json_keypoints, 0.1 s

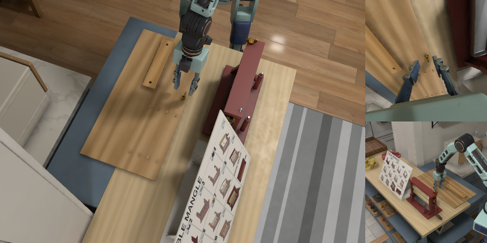R 563 -122 74, 16 -5 -99, 36 93 1, 44. Base. Camera 1169 -136 1108, -42 2 -91, -8 100 5
{"arm": {"points": [544.0, -115.3, 192.6, 551.4, -151.6, 74.1, 574.3, -92.1, 74.5]}, "base": [0.0, 0.0, 0.000]}

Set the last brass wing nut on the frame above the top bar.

{"arm": {"points": [544.9, -115.4, 191.6, 554.1, -147.0, 73.1, 573.6, -96.9, 73.5]}}
